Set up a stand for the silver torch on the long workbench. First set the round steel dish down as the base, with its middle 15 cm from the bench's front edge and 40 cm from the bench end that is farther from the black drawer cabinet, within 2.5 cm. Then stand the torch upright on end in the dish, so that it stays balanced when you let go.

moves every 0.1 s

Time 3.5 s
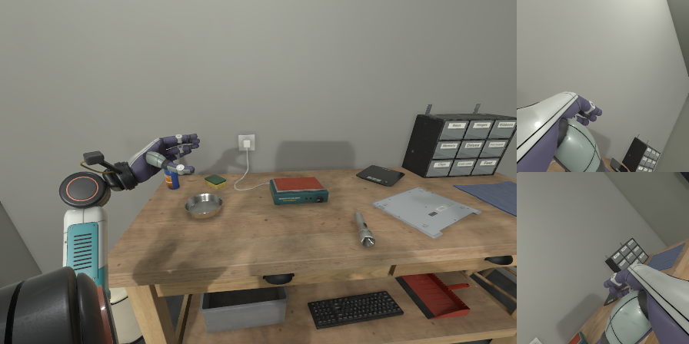C524 R609540294443508582580483557094t515490622i521603619m504605623r487605619l472601598e605569165 L459538371599505512509540409093t515510622i521397619m504395623r487394619l472399598e429609291

R499499499 L499499499
L496503501t500496500i500503501m500504500r500504500l500502501
L498511505500499502500t500493500i500506502m500507500r500507500l500505503
L499517509500498506500t500490500i500509503m500510500r500510500l500507504
L497520510500496510500t500489500i500510503m500511500r500510500l500506503
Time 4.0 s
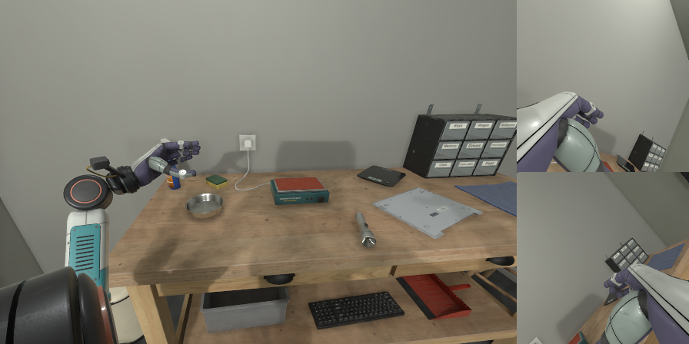C524 R610540294444508582581483557094t515490622i521603619m504605623r487605619l472601598e605569165 L458544374598511515509541409083t515501622i521404621m504404623r488403620l472404602e429609291

R499499500 L496520510500493514500t500489500i500511502m500511500r500511500l501507503
L497519510500492516500t500489500i500511501m500511500r500511500l501508503
L497516509501492517500t500490500i500511501m500511500r500511500l501509503
L497516508501492517500t500493500i500510500m500511500r500511500l500510503
L498516508500492517500t500494500i500505500m500505500r500504500l500509502
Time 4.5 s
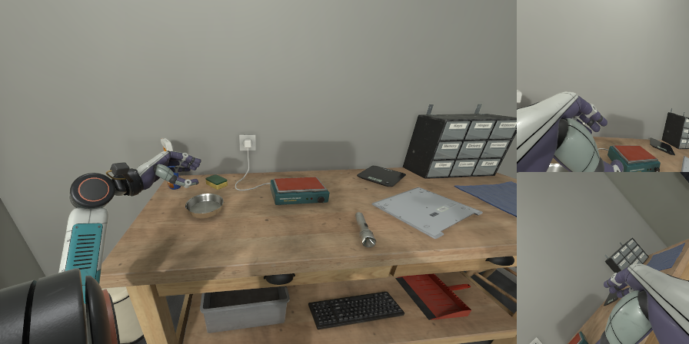C524 R609540294444508582581483557094t515490622i521603619m504605623r487605619l472601598e605569165 L456555379587540529509545411051t515487622i521421623m504421623r488420620l472417606e424607288

L498516508500492517500t500495500m500505500r500504500l500503501
L498517508500492517500t500498500i500501500m500501500r500503500l500503501
L499517508500492517500t500493498i500509499m500506499
L499516508501492517500t500503500i500502500m500501500l501500500
L499516508501492517500t500501500l500501500
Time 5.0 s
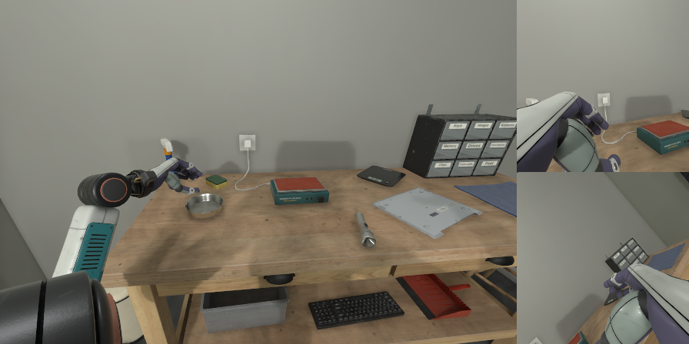C524 R609540294443508582581483557094t515490622i521603619m504605623r487605619l472601598e605569165 L454565384564565541507548413042t515482622i521426623m504425623r488423620l473421607e419605286

L499518508500492517500t500495500i500501500m500501500
L499518508500492517500t500498500i500499500m500499500
L499518507500493518500
L500518507500493517500
L500518508500492517500
